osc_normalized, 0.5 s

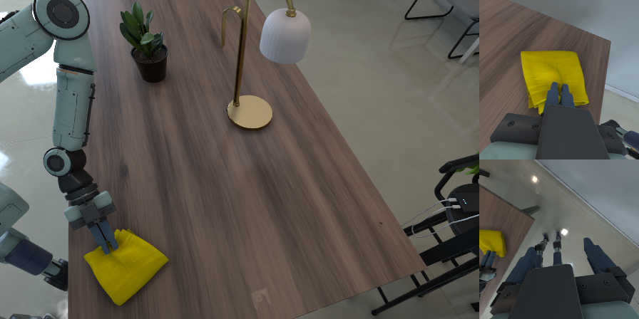R 393 -174 257, 0 0 -100, 0 -100 0, 94. L 295 205 33, 69 -39 -61, -49 -87 0, 9. Camera 613 126 734, -19 54 -82, 89 46 9

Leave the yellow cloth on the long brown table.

[0.000, 0.000, 0.000, 0.000, 0.000, 0.000, -1.00, -0.001, -0.002, 0.006, 0.007, 0.006, -0.008, -0.10]
